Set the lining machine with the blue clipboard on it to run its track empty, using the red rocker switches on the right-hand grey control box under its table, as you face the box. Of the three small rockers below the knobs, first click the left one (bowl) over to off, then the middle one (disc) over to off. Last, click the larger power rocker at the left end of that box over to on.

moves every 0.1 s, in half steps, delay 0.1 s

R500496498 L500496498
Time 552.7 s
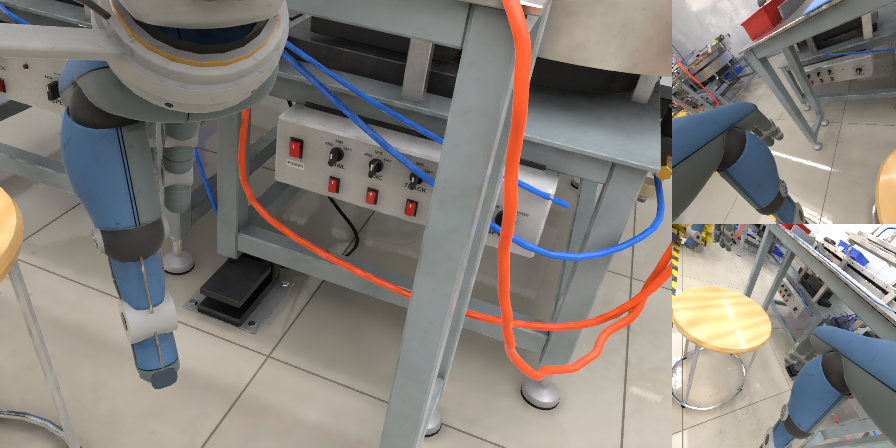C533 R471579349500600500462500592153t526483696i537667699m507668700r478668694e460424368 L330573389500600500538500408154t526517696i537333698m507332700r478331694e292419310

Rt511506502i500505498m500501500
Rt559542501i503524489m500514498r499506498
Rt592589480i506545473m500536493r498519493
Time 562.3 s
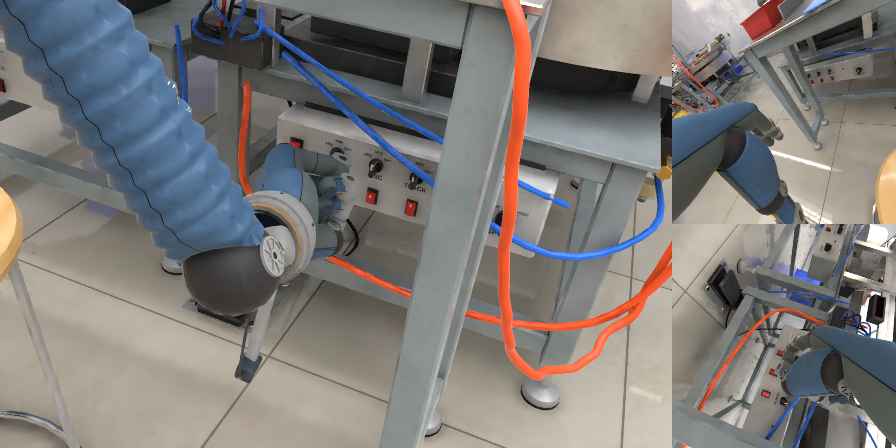C533 R518611429581528552445500584000t556624651i550676694m509564603r482560595e434493355 L330573389500600500538500408154t526517696i537333698m507332700r478331694e292419310

R425442558
R448458554
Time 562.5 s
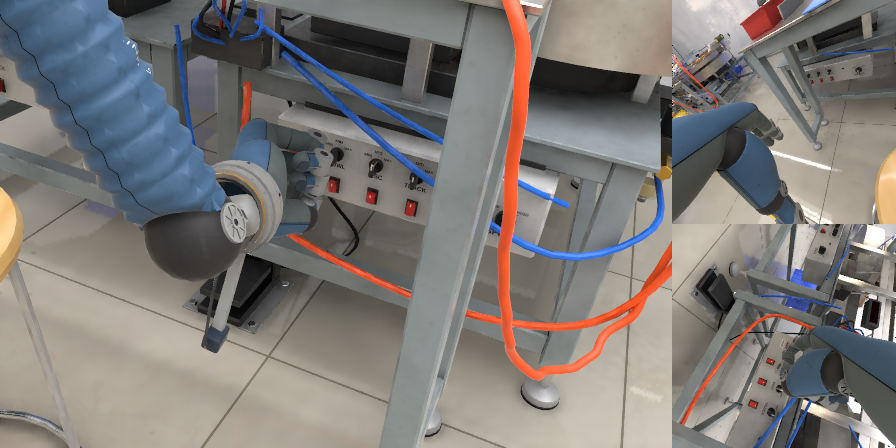C533 R511606434581528552446500584000t556624651i550676694m509564603r482560595e430487357 L330573389500600500538500408154t526517696i537333698m507332700r478331694e292419310

R476476543
R494488533502500500500
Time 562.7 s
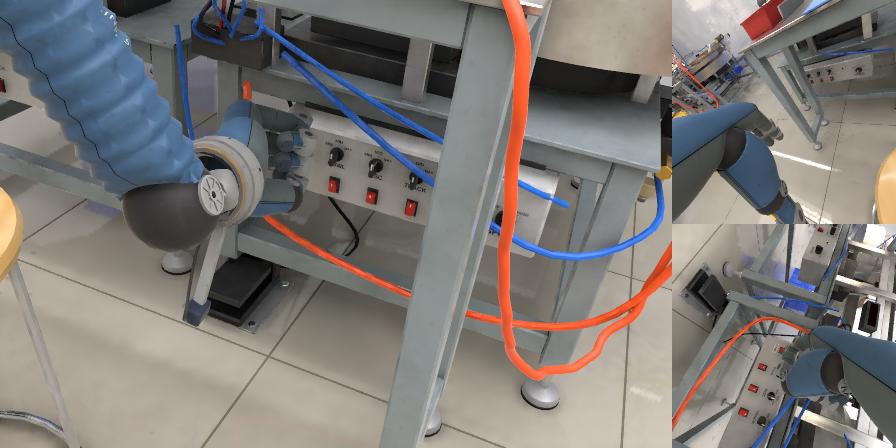C533 R508604438582527551447501585000t556624651i550676694m509564603r482560595e428485357 L330573389500600500538500408154t526517696i537333698m507332700r478331694e293419310

R505492527
R510494524
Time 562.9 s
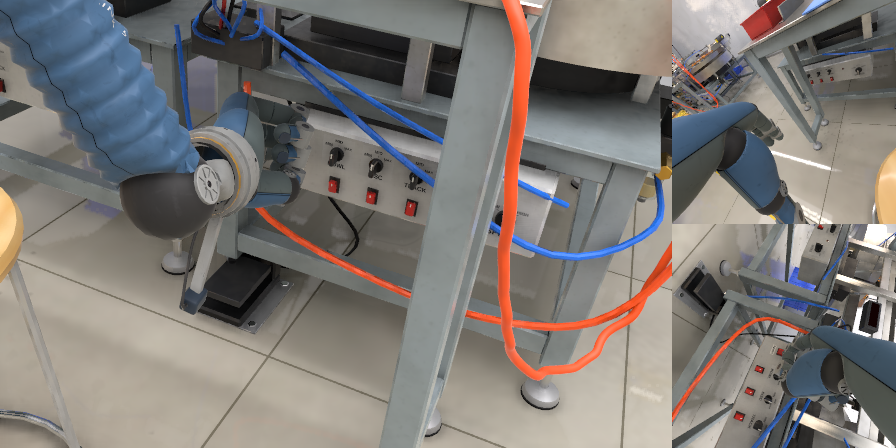C533 R509604440582527551447500585000t556624651i550676694m509564603r482560595e429485358 L330573389500600500538500408154t526517696i537333698m507332700r478331694e292419310

R508494522
R507494519
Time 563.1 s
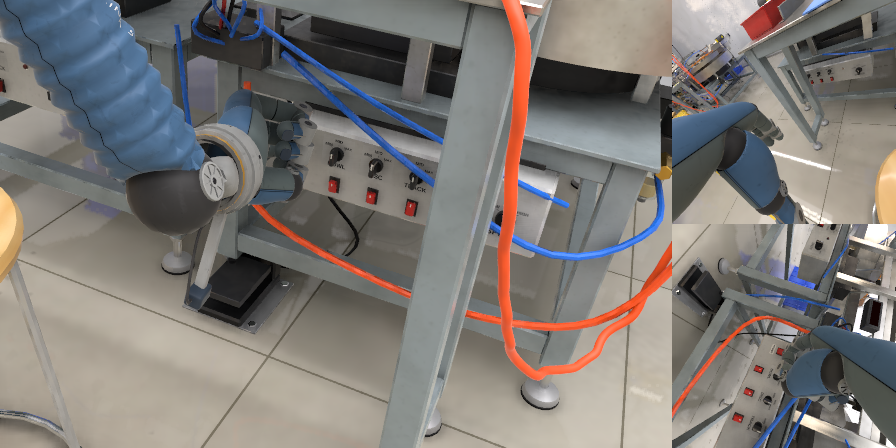C533 R509604442581527551447500585000t556624651i549675694m509564603r482560595e430485358 L330573389500600500538500408154t526517696i537333698m507332700r478331694e292419310

R506496513
Ri501501499
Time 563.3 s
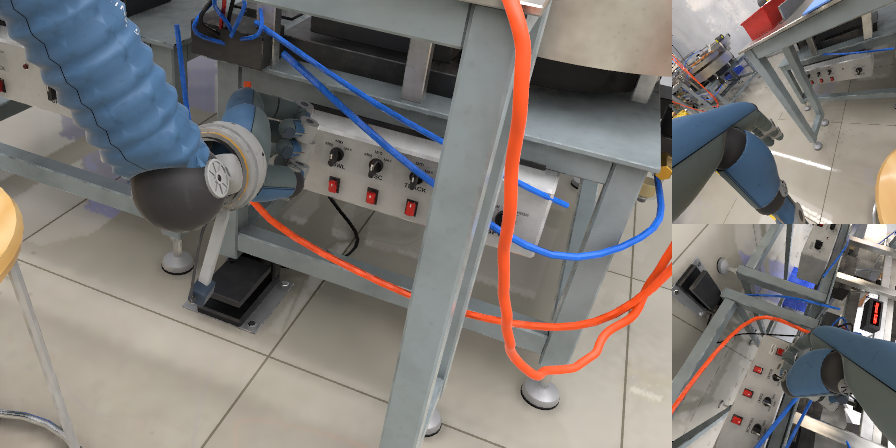C533 R509604443581527552446500584000t556624651i549673694m509564603r482560595e431485358 L330573389500600500538500408154t526517696i537333698m507332700r478331694e292419309

hold
Ri501503498
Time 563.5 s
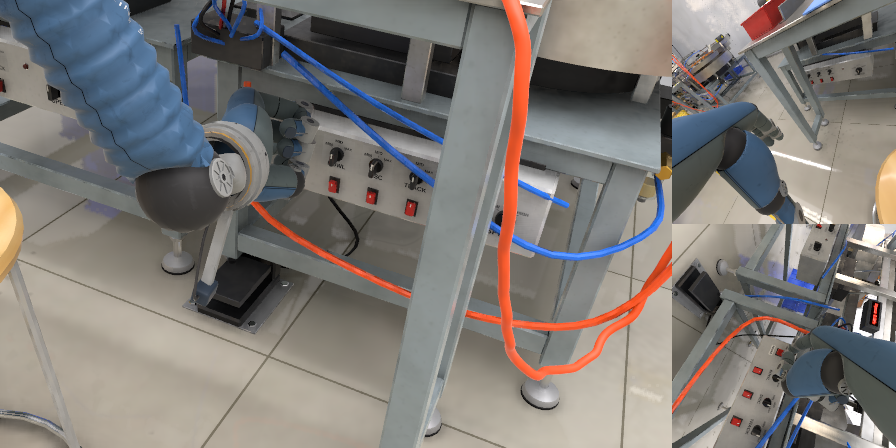C533 R509604443580528553445500584000t556624651i549673694m509564603r482560595e431485358 L330573389500600500538500408154t526517696i537333698m507332700r478331694e292419310

Ri502504498
hold
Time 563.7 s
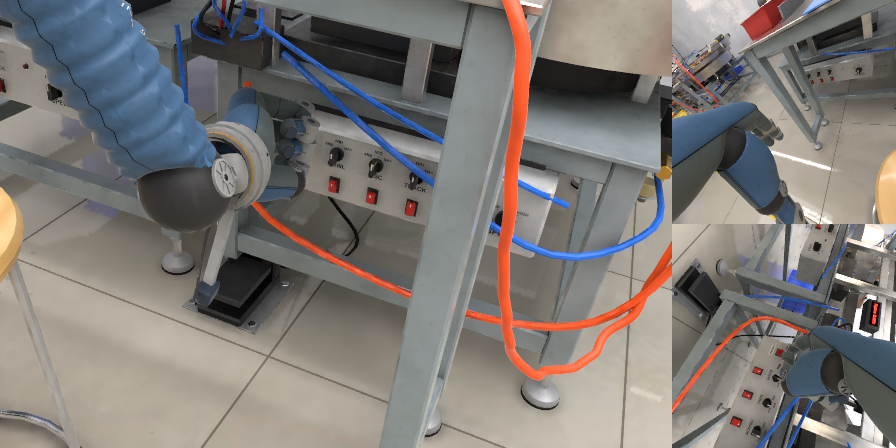C533 R509604443580528553445499583000t556624651i549673693m509564603r482560595e431485358 L330573389500600500538500408154t526517696i537333698m507332700r478331694e292419310

R502494500
R495494483
R487490461i501503499
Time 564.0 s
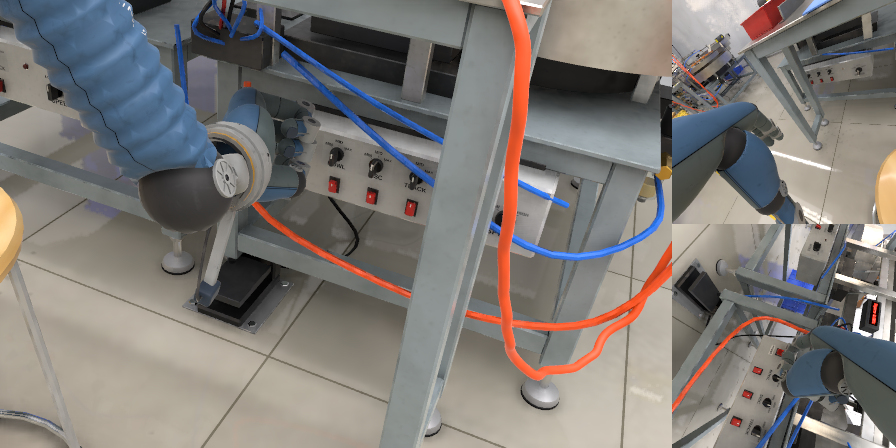C533 R510604443580528553445499583000t556624651i550674693m509564603r482560595e431485358 L330573389500600500538500408154t526517696i537333698m507332700r478331694e292419310

R478480427i501502500
R473468400i499500501
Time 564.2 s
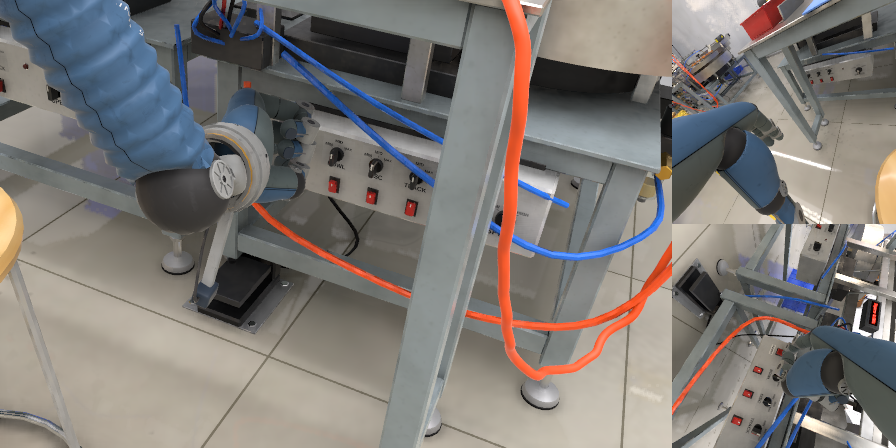C533 R509604441581528552446500584000t556624651i551677692m509564603r482560595e429484358 L330573389500600500538500408154t526517696i537333698m507332700r478331694e292419310

R472458381i499499501
R475452374
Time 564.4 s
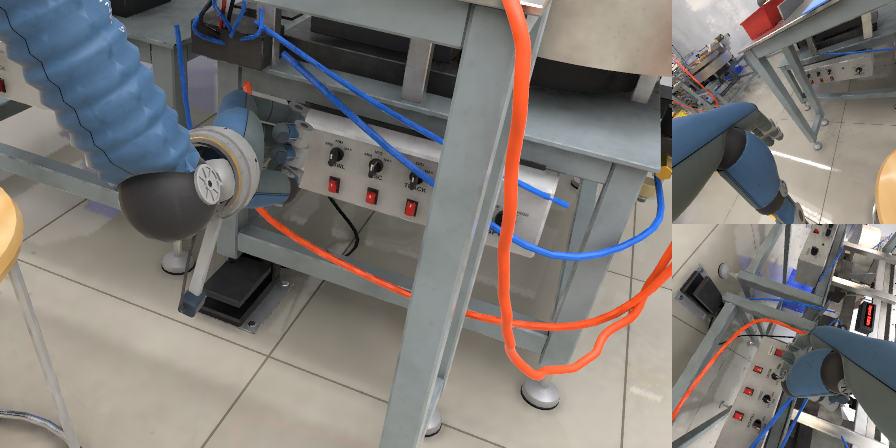C533 R506601433580528552446500584000t556624651i551677693m509564603r482560595e424481358 L330573389500600500538500408154t526517696i537333698m507332700r478331694e292419310

R478448372
R481448375e447484489
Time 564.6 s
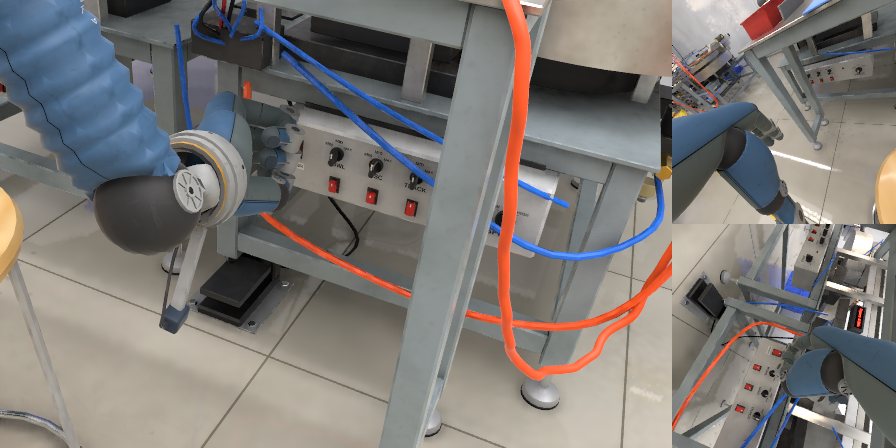C533 R504598423580529553445499584000t556624651i550676693m509564603r482560595e420479358 L330573389500600500538500408154t526517696i537333698m507332700r478331694e292419310

R484454394
R488464417
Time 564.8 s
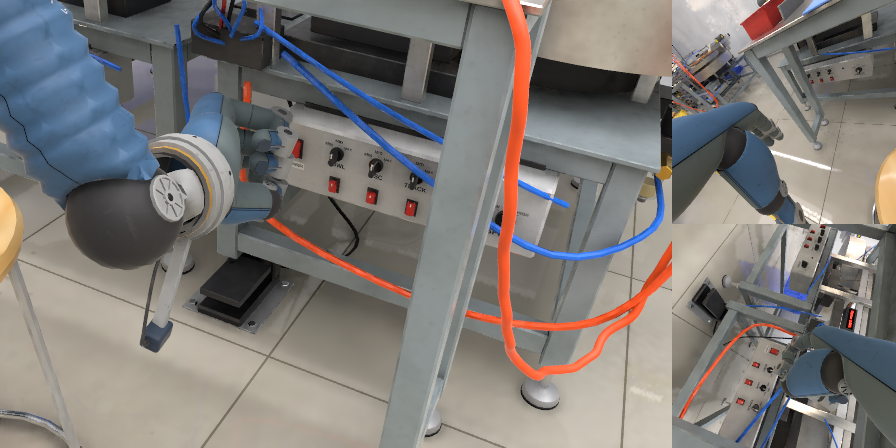C533 R503594414580529553445499584000t556624651i550676693m509564603r482560595e416477357 L330573389500600500538500408154t526517696i537333698m507332700r478331694e292419310

R493476448
hold
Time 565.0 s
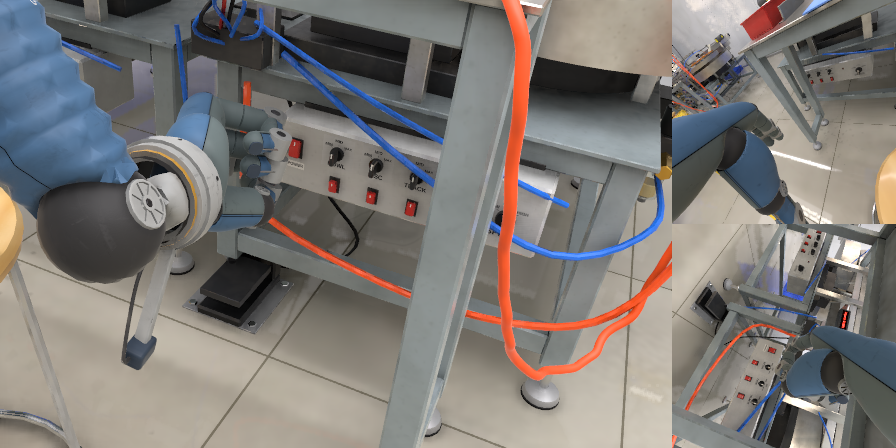C533 R502592407580529552445499584000t556624651i550676693m509564603r482560595e414477357 L330573389500600500538500408154t526517696i537333699m507332700r478331694e293419310

hold
hold
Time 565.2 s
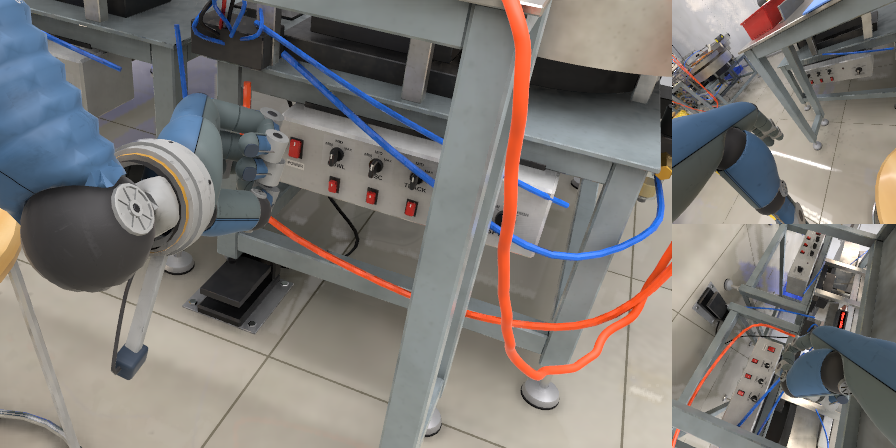C533 R501591405581528552446500584000t556624651i550676693m509564603r482560595e414477356 L330573389500600500538500408154t526517696i537333698m507332700r478331694e293419310

R499496496
hold
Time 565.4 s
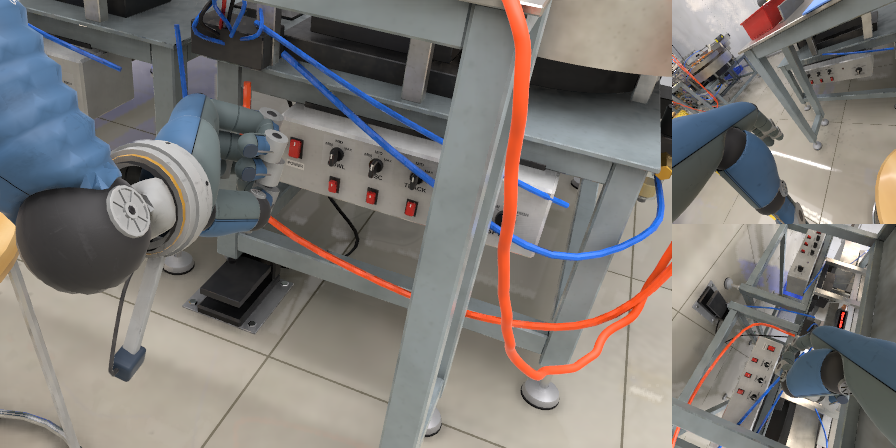C533 R502591405581527552446500584000t556624651i550676693m509564603r482560595e414477356 L330573389500600500538500408154t526517696i537333698m507332700r478331694e293419310

hold
hold
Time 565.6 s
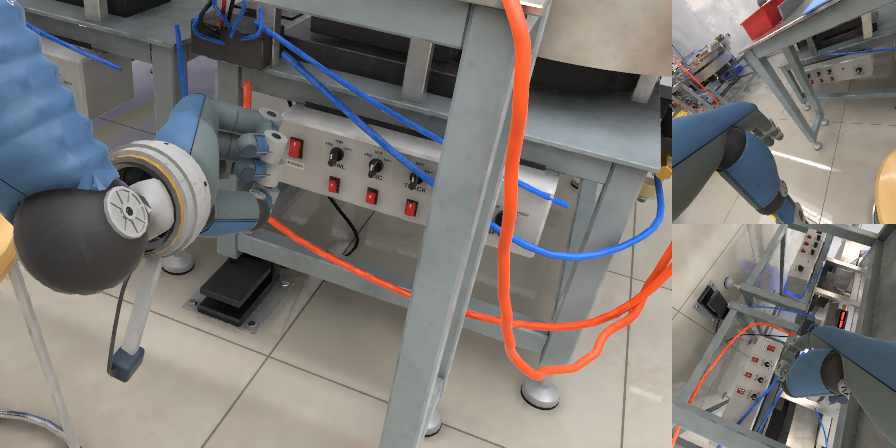C533 R501591405581527551447500584000t556624651i550676693m509564603r482560595e414477356 L330573389500600500538500408154t526517696i537333698m507332700r478331694e293419310

hold
hold
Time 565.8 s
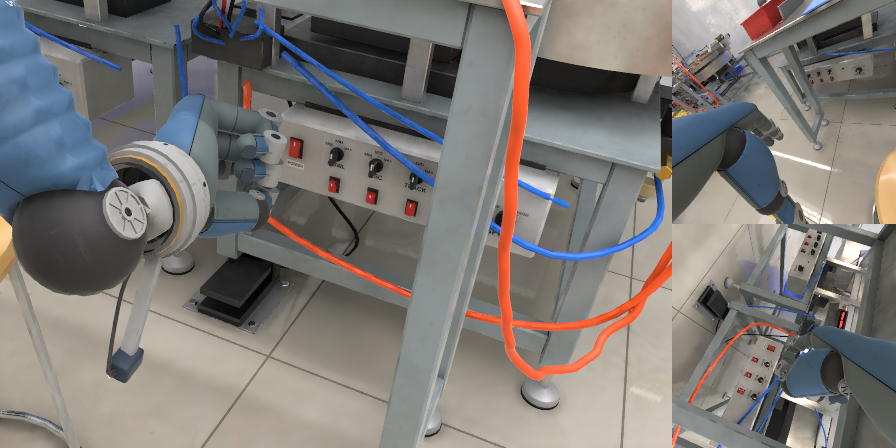C533 R501591405581527551447500585000t556624651i550676693m509564603r482560595e414477356 L330573389500600500538500408154t526517696i537333698m507332700r478331694e293419310

hold
hold
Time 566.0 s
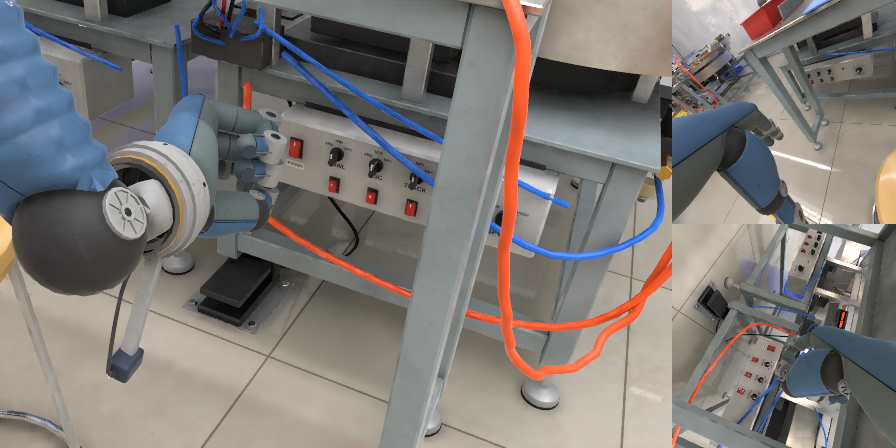C533 R501591405581527551447500585000t556624651i550676693m509564603r482560595e414477356 L330573389500600500538500408154t526517696i537333698m507332700r478331694e293419310

hold
hold
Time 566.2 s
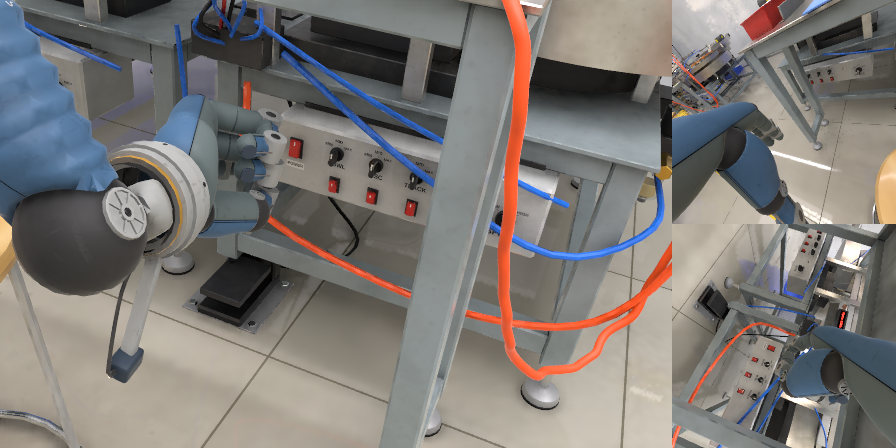C533 R501591405581527551447500585000t556624651i550676693m509564603r482560595e414477356 L330573389500600500538500408154t526517696i537333698m507332700r478331694e293419310

hold
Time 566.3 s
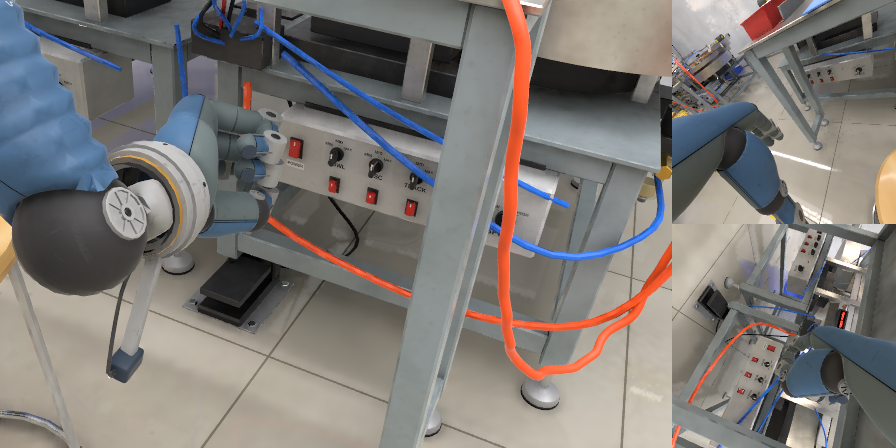C533 R501591405581527551447500585000t556624651i550676693m509564603r482560595e414477356 L330573389500600500538500408154t526517696i537333698m507332700r478331694e293419310

hold
hold
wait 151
done
